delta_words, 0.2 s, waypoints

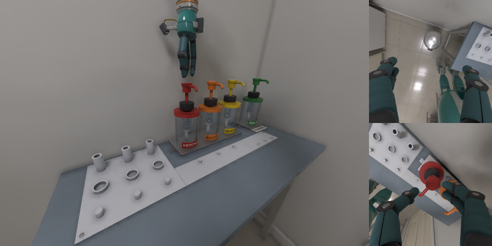R 7 9 431, 0 100 2, 25 -2 97, 46, tips 0 -32 146, 12 31 146, -12 31 147. L -474 -76 -25, 0 100 0, 71 0 70, 126, tips 0 75 145, 12 -74 147, -12 -74 147. Base. Head -45 24. Camera 293, 0 41 91, 100 0 0

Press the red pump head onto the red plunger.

R right 7 up 28 near 59 tipaway 0 open 1t500500500i500500500m500500500 L right 0 tipaway 0 B501500500 E501500
